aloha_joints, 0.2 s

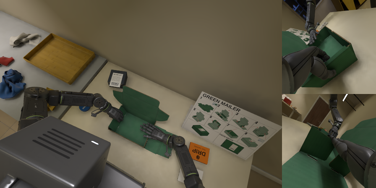R joints 19 33 -57 72 125 -50 -104, 370 -54 22, -6 53 -85, 8 85 52, 25, tips 47 87 63, 23 121 81, 4 129 86, -15 122 82, -33 103 72. L joints 38 58 -83 100 95 -35 -67, 355 177 50, 1 -3 -100, -3 100 -3, 24, tips 13 -20 104, 17 -55 104, 3 -57 105, -11 -54 102, -23 -54 92. Torso joints 849. Base. Camera 141 -112 1036, 41 22 -89, 48 -88 1
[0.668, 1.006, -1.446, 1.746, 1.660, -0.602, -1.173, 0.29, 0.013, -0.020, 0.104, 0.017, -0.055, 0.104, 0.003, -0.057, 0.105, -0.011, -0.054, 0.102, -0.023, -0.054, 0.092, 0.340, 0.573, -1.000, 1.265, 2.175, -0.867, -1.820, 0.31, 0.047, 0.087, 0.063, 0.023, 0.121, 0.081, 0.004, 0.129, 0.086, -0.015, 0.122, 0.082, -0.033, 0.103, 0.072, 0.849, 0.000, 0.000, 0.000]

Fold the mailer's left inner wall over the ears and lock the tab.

[0.647, 0.997, -1.435, 1.706, 1.709, -0.603, -1.240, 0.11, 0.013, -0.024, 0.104, 0.017, -0.050, 0.103, 0.003, -0.057, 0.105, -0.011, -0.052, 0.101, -0.023, -0.054, 0.092, 0.343, 0.564, -1.003, 1.246, 2.176, -0.875, -1.819, 0.33, 0.049, 0.086, 0.064, 0.022, 0.120, 0.082, 0.004, 0.129, 0.086, -0.015, 0.121, 0.082, -0.033, 0.101, 0.075, 0.849, 0.000, 0.000, 0.000]
